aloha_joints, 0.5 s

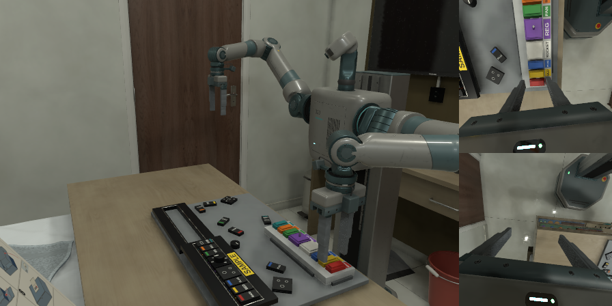R joints 11 125 -3 117 124 -83 20, 383 -500 256, 0 0 -100, 0 100 0, 128. L joints 115 78 -112 111 -85 90 -51, 487 499 78, 0 -1 -100, -99 -12 0, 56. Torso joints 582. Base. Camera 1018 1086 545, -39 -88 -28, -92 40 1
[1.999, 1.364, -1.956, 1.944, -1.477, 1.563, -0.882, 0.44, 0.191, 2.173, -0.059, 2.045, 2.172, -1.442, 0.357, 1.00, 0.582, 0.000, 0.000, 0.000]

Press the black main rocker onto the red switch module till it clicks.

[1.999, 1.074, -1.982, 1.935, -1.393, 1.464, 0.191, 0.44, 0.192, 2.174, -0.057, 2.043, 2.174, -1.445, 0.355, 1.00, 0.580, 0.000, 0.000, 0.000]
